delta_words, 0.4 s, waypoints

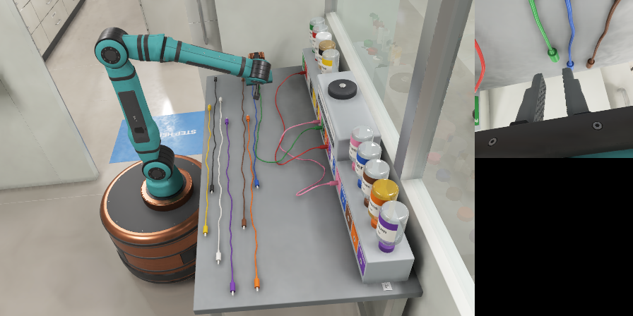R -16 969 1533, -3 68 73, -100 0 -4, 22. Camera 1031, -8 68 73, 99 11 0

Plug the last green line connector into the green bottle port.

R left 3 down 46 away 44 ccw 1
